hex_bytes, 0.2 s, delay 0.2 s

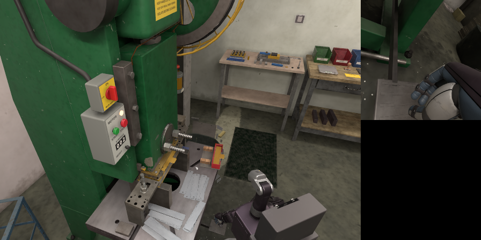R 280 1655 1007, 2 100 -6, -54 6 84, 8, tips 13 29 104, 20 49 105, 5 50 105, -9 34 55, -18 33 50. Base. Camera 1866, 0 57 82, 100 0 0

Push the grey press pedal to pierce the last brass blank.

807814937800800800E79800800800800800800800800800800800800800800800800800800
